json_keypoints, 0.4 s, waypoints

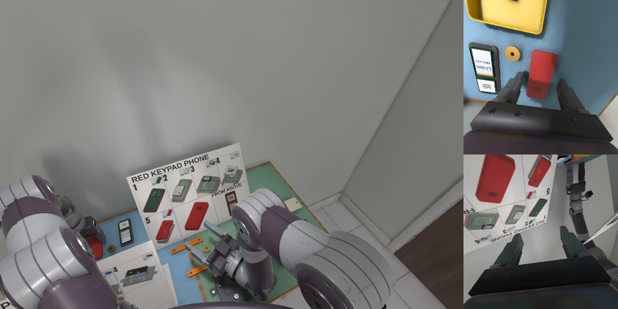R 339 104 186, 59 81 0, -81 59 1, 75. L 384 519 34, 0 1 -100, -43 90 1, 69. Base. Camera 25 3 831, 72 0 -69, 0 -100 0
{"right": {"points": [269.1, 7.1, 186.6, 377.9, 76.5, 185.6, 300.8, 132.2, 186.8]}, "left": {"points": [384.2, 518.1, 153.6, 364.9, 559.0, 33.9, 403.2, 478.6, 33.3]}, "base": [0.0, 0.0, 0.000]}

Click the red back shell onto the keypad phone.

{"right": {"points": [269.0, 7.3, 186.5, 377.8, 76.7, 185.6, 300.7, 132.4, 186.8]}, "left": {"points": [386.2, 517.0, 145.4, 367.6, 556.2, 25.7, 404.2, 479.3, 25.2]}}
